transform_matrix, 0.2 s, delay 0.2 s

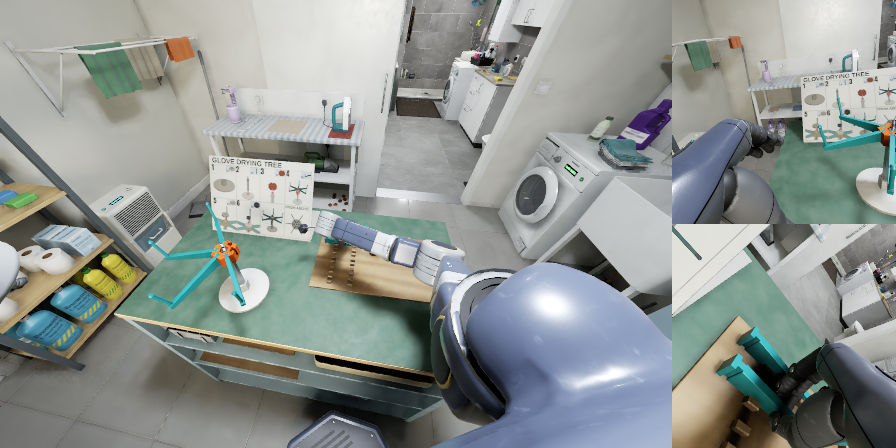R 594 -360 886, -12 -21 -97, 78 -63 4, 4, tips 15 37 124, 23 56 126, 5 56 125, -10 40 63, -21 39 57. L 515 350 1169, 15 -58 -80, -92 21 -32, 96, tips 15 12 123, 21 -106 124, 4 -106 125, -13 -107 122, -28 -104 102. Base. Camera 106 -41 1532, 63 -36 -69, -50 -87 0
right matrix: 0.619 0.777 -0.118 0.594 0.748 -0.629 -0.214 -0.360 -0.240 0.044 -0.970 0.886; gripper: 0.004; thumb: 0.015 0.037 0.124; index: 0.023 0.056 0.126; middle: 0.005 0.056 0.125; ring: -0.010 0.040 0.063; little: -0.021 0.039 0.057
left matrix: -0.360 -0.922 0.147 0.515 -0.785 0.214 -0.581 0.350 0.504 -0.324 -0.800 1.169; gripper: 0.096; thumb: 0.015 0.012 0.123; index: 0.021 -0.106 0.124; middle: 0.004 -0.106 0.125; ring: -0.013 -0.107 0.122; little: -0.028 -0.104 0.102
base: 0.000 0.000 0.000

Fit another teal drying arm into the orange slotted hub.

right matrix: 0.597 0.795 -0.113 0.595 0.765 -0.606 -0.218 -0.354 -0.241 0.044 -0.969 0.920; gripper: 0.000; thumb: 0.018 0.061 0.114; index: 0.021 0.043 0.120; middle: 0.005 0.045 0.119; ring: -0.010 0.040 0.060; little: -0.021 0.039 0.053
left matrix: -0.360 -0.921 0.147 0.515 -0.785 0.214 -0.581 0.350 0.504 -0.324 -0.801 1.169
